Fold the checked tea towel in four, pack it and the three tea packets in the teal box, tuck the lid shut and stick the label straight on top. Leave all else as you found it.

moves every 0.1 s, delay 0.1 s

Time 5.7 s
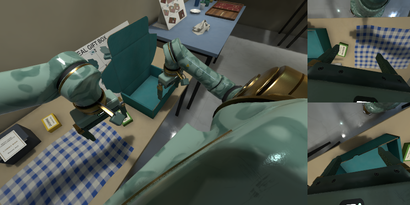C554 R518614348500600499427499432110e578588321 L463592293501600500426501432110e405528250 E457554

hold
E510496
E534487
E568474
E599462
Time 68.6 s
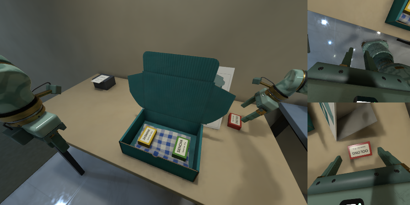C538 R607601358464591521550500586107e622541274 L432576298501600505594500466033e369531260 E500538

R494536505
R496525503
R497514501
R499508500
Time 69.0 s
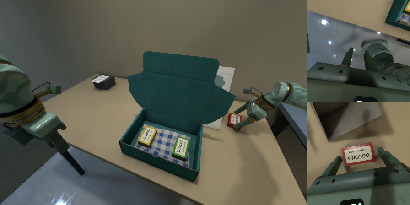C538 R605613359464591521549500587107e619547277 L432576298501600505594500466033e369531260 E500538

R499503500
hold
hold
R500500499500500500497
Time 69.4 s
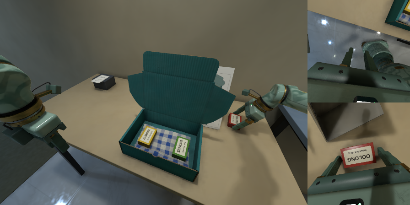C538 R605614359464591521549500587107e619548277 L432576298501600505594500466033e369531260 E500538

hold
R501499500500500500497
hold
R500499500500500500497
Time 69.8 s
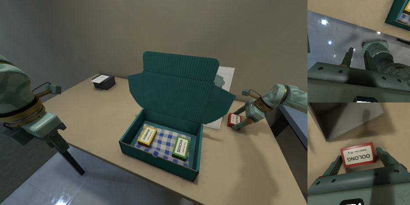C538 R605614359464591521550500587101e619548277 L432576298501600505594500466033e369531260 E500538

R499500499
R499500499500500500497
hold
R500499500500500500497
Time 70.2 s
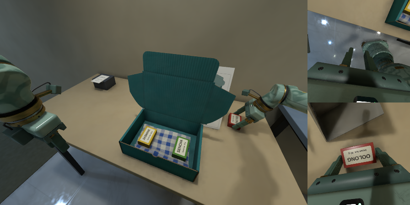C538 R605614359464591521550500587095e619548277 L432576298501600505594500466033e369531260 E500538

hold
R500499499500500500497
hold
R500499500500500500497
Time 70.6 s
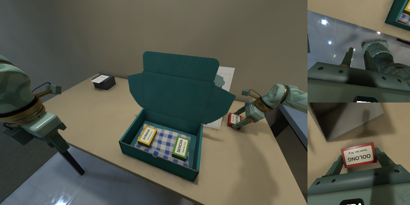C538 R605614359464591521550500587090e619548277 L432576298501600505594500466033e369531260 E500538

R500499500
hold
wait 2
R498483497
R495468493
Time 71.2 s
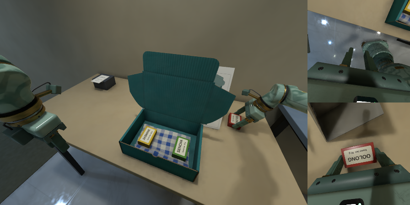C538 R605614359464591520549500587088e619546276 L432576298501600505594500466033e369531260 E500538

R488466482
R479473471500499501500
R473478463
R469480459500499500500
